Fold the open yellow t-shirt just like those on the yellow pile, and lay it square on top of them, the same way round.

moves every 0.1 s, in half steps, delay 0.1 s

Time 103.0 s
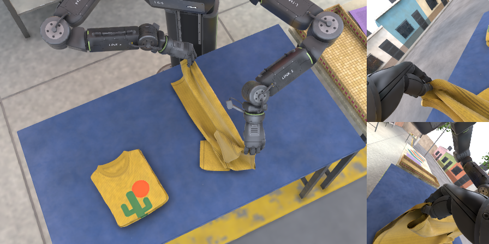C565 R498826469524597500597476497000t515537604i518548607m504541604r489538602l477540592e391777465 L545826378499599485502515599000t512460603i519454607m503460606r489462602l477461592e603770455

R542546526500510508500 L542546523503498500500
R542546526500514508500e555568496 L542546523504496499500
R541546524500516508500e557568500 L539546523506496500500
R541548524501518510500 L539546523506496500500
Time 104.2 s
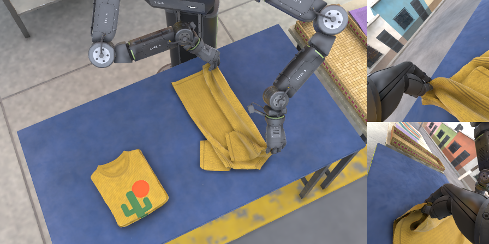C565 R520851480507600498595492469000t515537604i519548607m504540604r489538602l477540592e420811469 L567851389500600492496508600000t512459603i519453607m503460606r489462602l477461592e609772465

R538548524503520509500 L538546521506494500500e501502504
R534544520501518507500 L534542520504494499500e499504499
R530538519501516507500 L527538519503494500500
R523528514501514504500 L523528514503496500500
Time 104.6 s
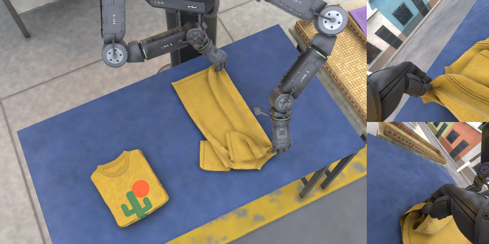C565 R527859484502600500591498459000t515537604i519548607m504540604r489538602l477540592e430818474 L573859393500600495493505600000t512459603i519453607m503460606r489462602l477461592e610773466

R517520511501510504500 L515520510
L510510507
hold
R500500503
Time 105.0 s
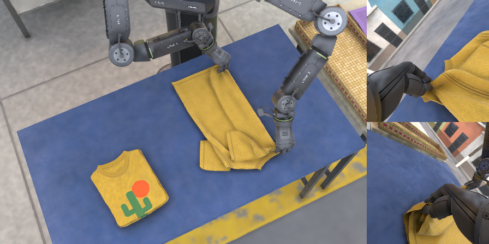C565 R529863485500600500589500454000t515537604i519548607m504540604r489538602l477540592e435821477 L576863394500600496491504600000t513459603i519453607m503460606r489462602l477461592e610773467

hold
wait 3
R496500501 L496498501
hold
hold
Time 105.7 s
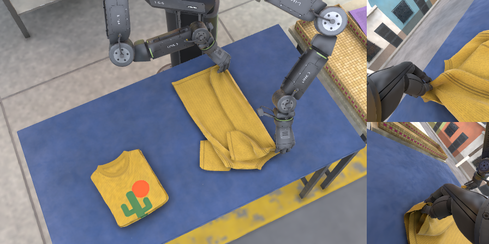C565 R529863485500600500589500454000t515537604i519548607m504540604r489538602l477540592e435822477 L576863394500600496491504600000t513459603i519453607m503460606r489462602l477461592e610773467

L497496503
hold
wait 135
R501498504 L501498504500498500500
R503498506 L507500507
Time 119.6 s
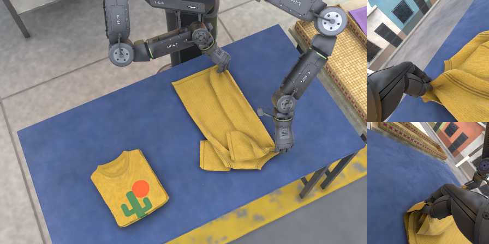C565 R529863485500600500589500454000t515537604i519548607m504540604r489538602l477540592e435822477 L576863394500600496491504600000t513459603i519453607m503460606r489462602l477461592e610773467

R507500507 L513500510
R508500509497500500500 L518500513500496500500
R511502509 L525500517
R514502511497498500500 L531500520500494500500
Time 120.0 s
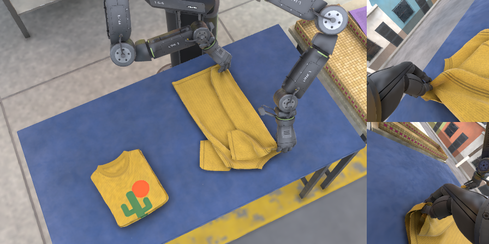C565 R531863486500600500589500454000t515537604i519548607m504540604r489538602l477540592e436822478 L578863395500600496490503599000t513459603i519453607m503460606r489462602l477461592e610773468

R517502511 L534500523500494500500
R517502511497498503500 L532500521500494500500
R517502511e521510519 L534500520500494500500
R517502511496498501500e520514526 L534502520501494499500
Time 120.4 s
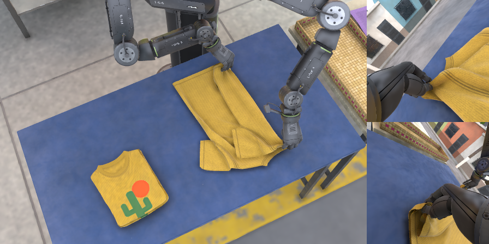C565 R534863487499600498589500455000t515537604i519548607m504540604r489538602l477540592e439823478 L584863399500600497487503599000t512459603i519453607m503460606r489462602l477461592e612771471

R517502511e517518528 L535502521501494499500
R515502513497498500500e517516526 L535502521499494499500
R514502511e517514526 L531500520499494499500
R513500510497498500500e514512526 L525500517
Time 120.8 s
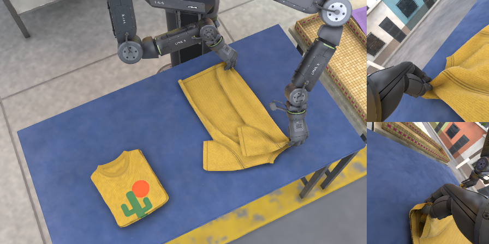C565 R537864489498600497590500456000t515537604i519548607m504540604r489538602l477540592e442825483 L590864402500600497483503599000t512459603i519453607m503460606r489462602l477461592e613770473

R511500509e511512526 L520500514500496500500
R507500507e508512523 L514500511
R503500506499500501500e506508517
hold
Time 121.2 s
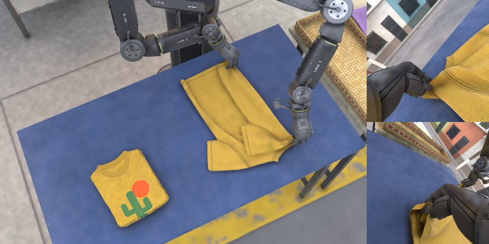C565 R539864490498600496590500456000t515537604i519548607m504540604r489538602l477540592e444827487 L593864404500600497481503598000t512459603i519453607m503460606r489462602l477461592e614768475

hold
hold
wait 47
R500504503e503506509 L503502503
R503508503500502500500e504510518 L504506504
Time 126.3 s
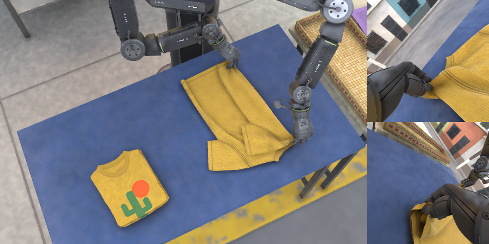C565 R539864490498600495590500456000t515537604i519548607m504540604r489538602l477540592e444828488 L594864404500600497481503598000t512459603i519453607m503460606r489462602l477461592e614768475

R504510504500504500500e505512528 L504510504
R506510506e505512531 L504510504
R506512506500504500500e505512531 L506510506
R504512507500504500500e505512528 L506510506
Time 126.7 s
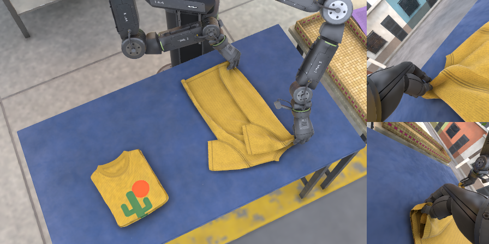C565 R540866490498600496589500455000t515537604i519548607m504540604r489538602l477540592e445829492 L595866404500600497481503598000t512459603i519453607m503460606r489462602l477461592e614769475

Re504508521
hold
hold
R499500501
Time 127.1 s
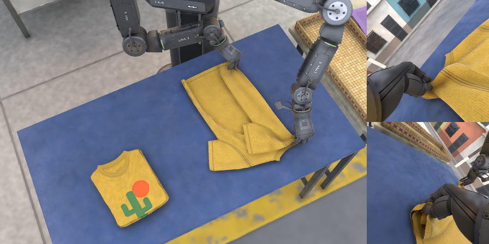C565 R540867491498600496588500453000t515537604i519548607m504540604r489538602l477540592e445831496 L595867405500600497481503598000t512459603i519453607m503460606r489462602l477461592e614769475

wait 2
R496500504500502500500t504536475i497474487m500493495r500503501l499502501 L500498500t506469478i496526487m502511492r500497501l499497501
R494500506501502499500t500514492i499493496m500506500r499511502l497510502e497508520 L501498496t502491494i498507497m501496498r499487502l497490502
R491500508501504499500t498484500i499513499m500521501r499525501l499524501e494510528 L501498493t500520502i499487499m500477501r499476501l498476501
R491498508501504499500t498472501i499518499m501525502r499523500l500525500e494512531 L501498493t500531502i499480498m500475499r499475499l500476500
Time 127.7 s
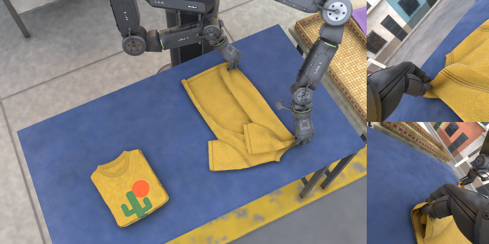C565 R540867491498600496588500453000t515538603i519550607m502543604r489544603l475545593e445831497 L595868404500600497481503598000t512458602i519452607m503456606r489454603l475454593e614769475

R491498508501504499500t498469501i499519498m502522501r501515499l502517499 L501498493t500535502i498479497m501478498r501483499
R493498510501504499500t499482500i499511499m501513500r501510499 L501498493t500520500i499487499m501490498r501491499l502492499
R491498508501504499500t500495500m500505500l502505498 L501496493t500506500i500496500l502495499
R491498508501504499500m500502500 L503496494i500501501
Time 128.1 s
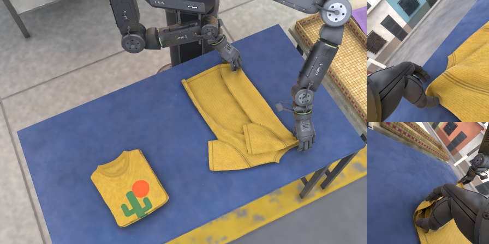C565 R539867492499600497587500451046t513510604i518569605m504568605r489566602l476567593e444833501 L596868403500600497481503598047t513491604i517431605m504432605r489433602l476433593e613770474

R491500508501504499500i500499500 L503496494l501498499
R491500508501504499500t500501500l500501500 L501498493t500499500
R491498508i500498500 L501498493
R491498508501504499500i500498500 L501498493
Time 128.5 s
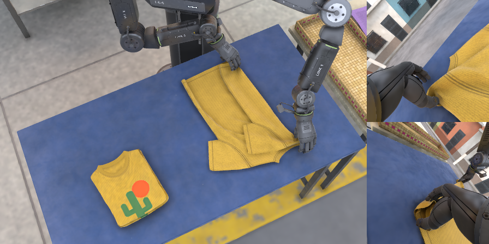C565 R537867493499600498586500449046t513511605i518569605m503569605r489568602l477570591e442833502 L597867401500600497481503598045t512490604i517432606m504432605r489432602l477431592e613770474

R491498508i500498500m500499500 L501496493
R491500508501504499500i500498500 L501496493
R491500508503504500500 L501496493
R491498508 L501498496
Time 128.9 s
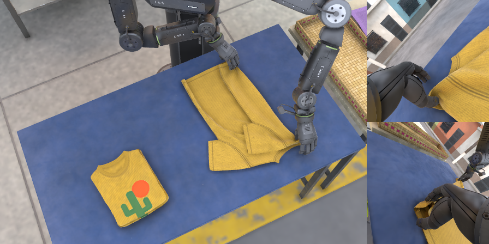C565 R536867494500600499585500447044t513511605i518568605m503568605r489568602l477570592e441834504 L597867400500600497481503598045t512489604i517432606m504432605r489432602l477430592e613771473

R494498506501502499500 L500498497
hold
hold
hold
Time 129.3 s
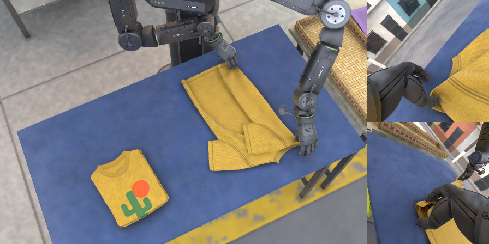C565 R535867495501600500584500446044t513511605i518568605m503568605r489568602l477570592e440834504 L597867399500600497481503598045t512489604i517432606m504432605r489432602l477430592e613771472

R497498506500498500500 L501498499
R494496508500494500500 L504496493
R489494511500490500500 L506494486
R486492511500486500500 L506488483
R484486510500480500500 L503482483500502500500
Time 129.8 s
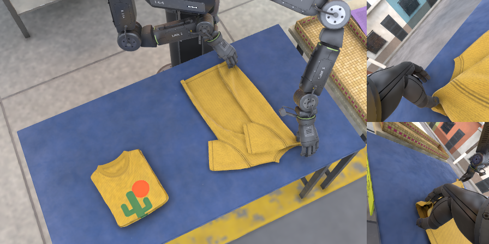C565 R535866496500600500586500449044t513511605i518568605m503568605r489568602l477570592e440834504 L598867397500600497481503598045t512489604i517432606m504432605r489432602l477430592e612771472

R484478504500474500500 L500474486503504500500
R484470498500470500500 L496464490503508500500
R486466494500468500500 L492454491504510501500
R486468491500468500500 L489450494504514501500
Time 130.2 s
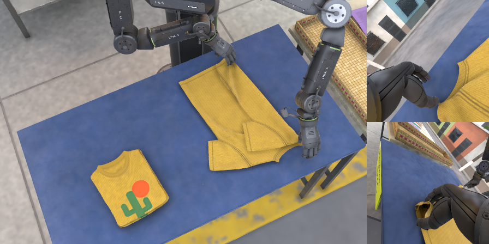C565 R532863496500600500593500462044t513511605i518568605m503568605r489568602l477570592e436833500 L598862394500600498484502599045t512489604i517432606m504432605r489432602l477430592e613770472

R483472489500470500500i499499500 L483450494503516500500
R479476487500472500500 L480454494501520499500
R476480484500474500500 L475456494500522500500
R472484480500476500500 L469458497500524500500
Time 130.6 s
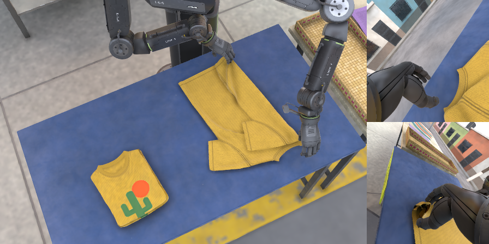C565 R529858494500600500598500479044t513511605i517568605m503567605r489568602l477570592e434830492 L596855393500600500494500600045t512489604i517432606m504432605r489432602l477430592e614767474

R470486479500476500500 L466460497500524500500
R472490480500478500500 L465466498500522500500
R473492481500482500500 L465472498500520500500
R479496484500486500500e479478470 L472478500500516500500
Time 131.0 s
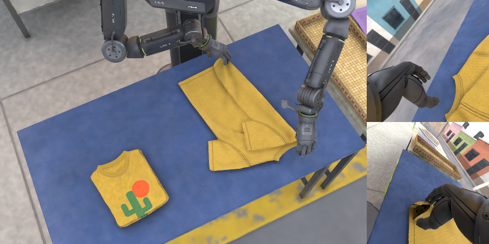C565 R525856491500600500600500493044t513511605i517568605m503567605r489568602l477570592e429826485 L590848392500600500507500600045t512489604i517432606m504432605r489432602l477430592e614765475

R483496489500490500500i500499499 L477482500500512500500
R489498494
hold
hold
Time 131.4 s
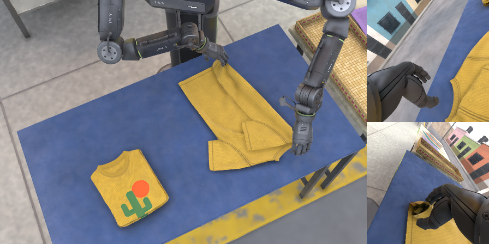C565 R522856488500600500600500498044t513511605i517568605m503567605r489568602l477570592e425823481 L587846392500600500514500599045t512489604i517432606m504432605r489432602l477430592e614764475

L497498503
Ri501499501m500501501
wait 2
Rm501501500
Ri499499500
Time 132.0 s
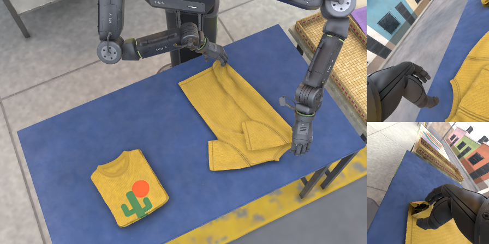C565 R522856488500600500600500498044t513511605i518567606m503568606r489568602l477570592e425823481 L587846392500600500514500599045t512489604i517432606m504432605r489432602l477430592e614764475

Rm501500499
Rm500500499
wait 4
R501502504
R506504506
R511508511
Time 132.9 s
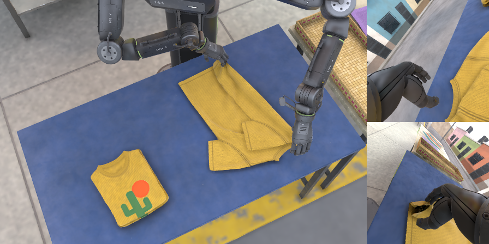C565 R522856488500600500600500498044t513511605i518567606m504568605r489568602l477570592e425823481 L587846392500600500514500599045t512489604i517432606m504432605r489432602l477430592e614764475

R514510514i500500499
R520514517m500499500
R521516519
R522520520
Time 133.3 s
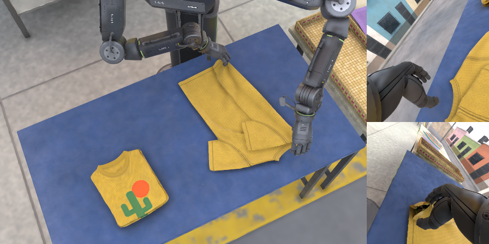C565 R525857490500600500600500498044t513511605i518567605m503568605r489568602l477570592e428824482 L587846392500600500514500599045t512489604i517432606m504432605r489432602l477430592e614764475

R524520521i500500501
R525522520
R525522520497500500500
R522522520494500500500i499500500
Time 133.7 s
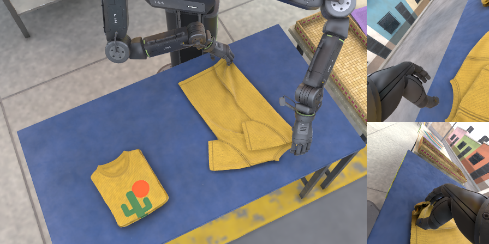C565 R529861493500600500600500498044t513511605i518567605m503567605r489568602l477570592e432826485 L587846392500600500514500599045t512489604i517432606m504432605r489432602l477430592e614764475

R522522520493500499500
R520520517493500499500m500501501
R515518516
R511516511497500500500
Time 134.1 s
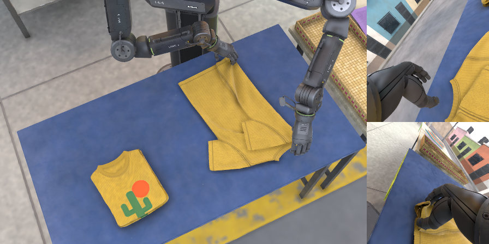C565 R533865496500600497600500498044t513511605i517568605m503567605r489568602l477570592e436828488 L587846392500600500514500599045t512489604i517432606m504432605r489432602l477430592e614764475

R510510510497500500500
R506506506
R501502504m501500500
hold
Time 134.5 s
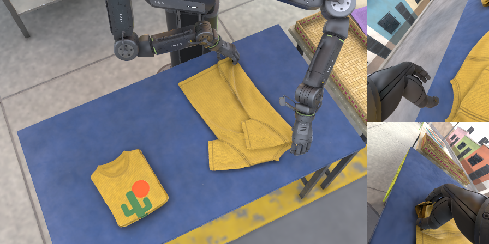C565 R535867497500600496600500498044t513511605i517568605m503568606r489568602l477570592e438829489 L587846392500600500514500599045t512489604i517432606m504432605r489432602l477430592e614764475

Ri501500500m501500499
hold
Rm500501499
hold
Ri499500500
Rt499497500i499499500m500504501
Rt497484500m500517501
Rm500519500
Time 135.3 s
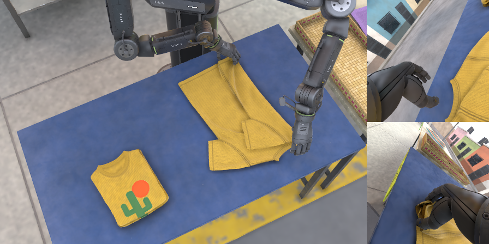C565 R535867497500600495600500498047t512510605i518568605m503569605r489568602l477570592e438829489 L587846392500600500514500599045t512489604i517432606m504432605r489432602l477430592e614764475

Rm501519499
Rm500519496
Rm500517496
Rm500514496
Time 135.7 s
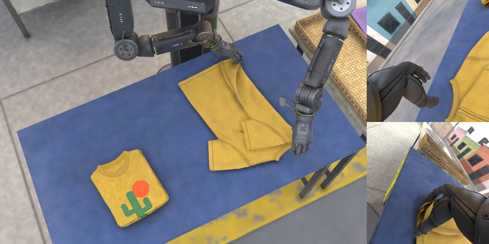C565 R535867497500600495600500498073t510495605i517567605m503595604r489568602l477570592e438829489 L587846392500600500514500599045t512489604i517432606m504432605r489432602l477430592e614764475

Rm500509498
Rm500507498
Rm500506499
Rm500504499
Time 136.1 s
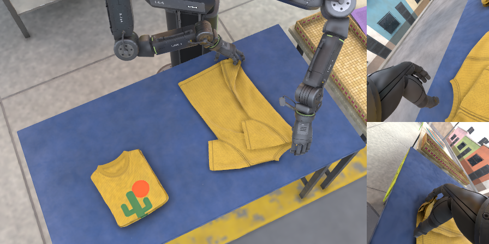C565 R535867497500600495600500498080t510495605i517567605m503608600r489568602l477570592e438829489 L587846392500600500514500599045t512489604i517432606m504432605r489432602l477430592e614764475

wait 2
R501496504
R504490507
R506484509
R504478507
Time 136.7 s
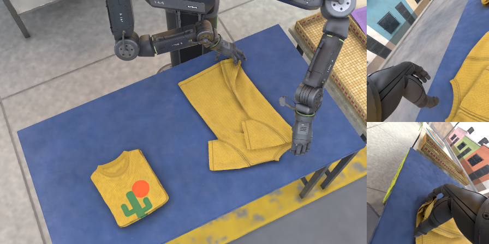C565 R536866498500600495600500498081t510495605i517567605m503611600r489568602l477570592e438829489 L587846392500600500514500599045t512489604i517432606m504432605r489432602l477430592e614764475

R499474504
R496470501503500500500
R493474499
R493480496
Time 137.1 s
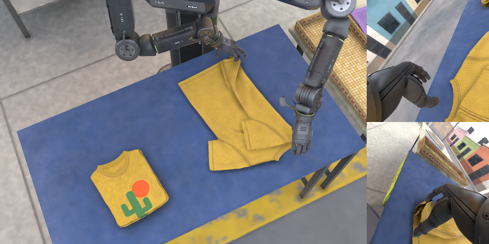C565 R536862498500600496600500498081t510495605i517567605m503611600r489568602l477570592e439828489 L587846392500600500514500599045t512489604i517432606m504432605r489432602l477430592e614764475

R494488497
hold
hold
hold
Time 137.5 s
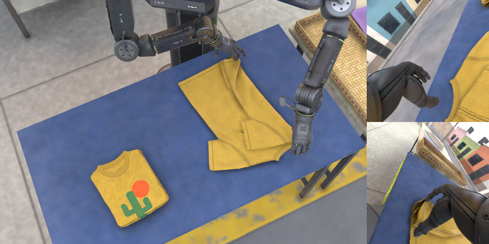C565 R535860498500600497600500498081t510495605i517567605m503611600r489568602l477570592e439828488 L587846392500600500514500599045t512489604i517432606m504432605r489432602l477430592e614764475

R499498501500498500500t503501500m500479506 L493498504500504500500t500497500i500502500m500502501r500502500l500502500
R497498500499496499500t503507500m500470506 L487498507500510500500t500495500i500503500m500500501
R494498497499494499500t502510500m500471504 L479498510499518499500t501486498i500507499m500503500
R492500497497492500500t501510500 L472500514497524497500t500498500i500502500m500501500
R490500496496490499500t500509500m500490500 L466502517497532497500t500503500i500499500m500502500
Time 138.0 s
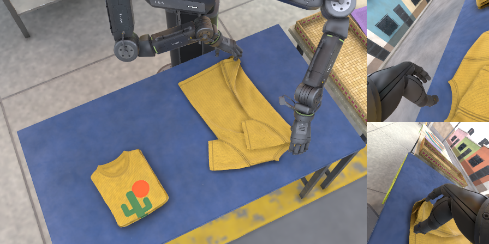C565 R535860497500600496600500500062t512501605i517567605m503583606r489568602l477570592e438827487 L585846392500600500519500598037t513484604i517436605m504433605r489434602l477432592e614764475

R490500496494488500500t500503500m500489500 L460504520497536497500
R489500494494486500500t500502500m500494500 L457506519497540497500
R489500494494486500500t500503500m500495500 L457508519497542497500
R490500493496486499500i500498500m500500499 L459510518497542497500
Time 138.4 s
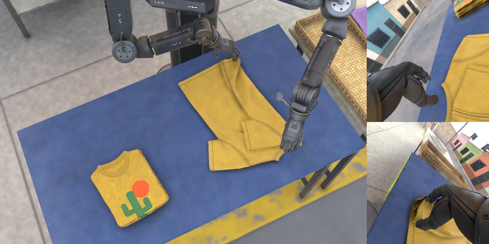C565 R534860496501600494600500507048t513508605i517567605m503571606r489568602l477570592e437826485 L579847395502600498538501593039t513486604i517435605m504435605r489434602l477432592e614765475

R492500494496486499500t501514498i500493499m500496499 L460512517496542496500
R493500496496486499500t500501500i500499500m500499500 L462514518496542496500
R494500497494486500500t500498500i500503500m500498500 L465516518496544496500
R494500497494486500500 L466516517497544497500
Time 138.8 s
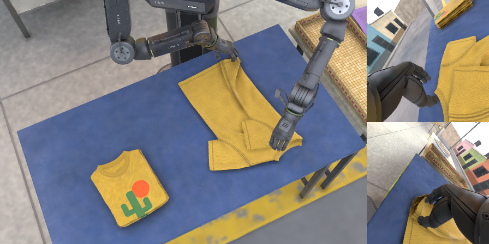C565 R532860495502600491599499515036t513517604i517563605m503568605r489568602l477570592e435824482 L573849398503600495559502580039t513487604i517435605m504435605r489434602l477432592e614766474

R496500499493486499500 L467516515497544497500
R497500500496488499500 L469518514497542497500
R497502500496490499500 L470520513496542496500
R497504500 L473522513496542496500
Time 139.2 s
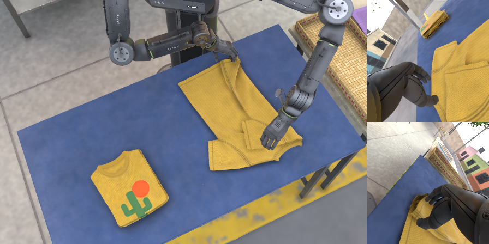C565 R532861494503599488597500523044t513511605i517568605m503568605r489568602l477570592e435823479 L568852400504600493578501563039t513487604i517435605m504435605r489434602l477432592e613768471

R497506500 L474522511496544496500
R499510501500498500500 L477522511497544497500e486514474
R499512501 L479522510497542497500
R499516501 L482524507497534497500
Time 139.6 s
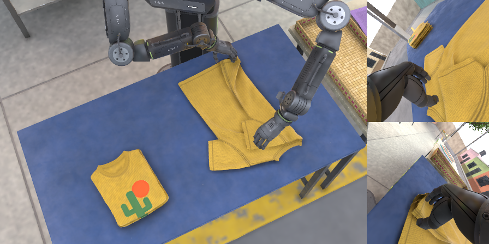C565 R531862494504599487597500526044t513511605i517568605m503568605r489568602l477570592e435822479 L563856402504599490591501541039t513487604i517435605m504435605r489434602l477432592e611770468

R497518500 L483528508497528497500
R499520501 L486534508499522499500
R499522501 L487538507497520500500
R499520501 L489538506497518500500
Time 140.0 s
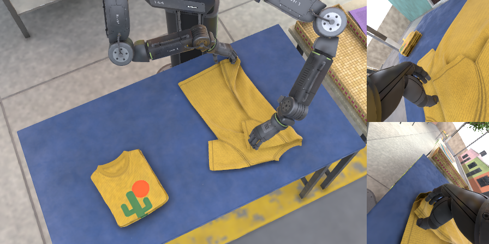C565 R531865493504599487597500526044t513511605i517568605m503568605r489568602l477570592e434823479 L561861402503599488597500524039t513487604i517435605m504435605r489434602l477432592e608773464

R499518501 L490532504497516500500
R499514501 L493526504499512499500
R499512501 L496520504499508499500
hold
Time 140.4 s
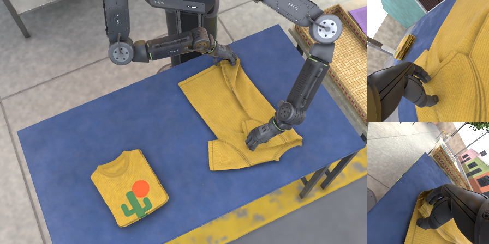C565 R531868493504599487597500526044t513511605i517568605m503568605r489568602l477570592e434823480 L559868403502599487599500514039t513487604i517435605m504435605r489434602l477432592e606778462

hold
hold
hold
R500500503 L499502501
R503500503 L499504501
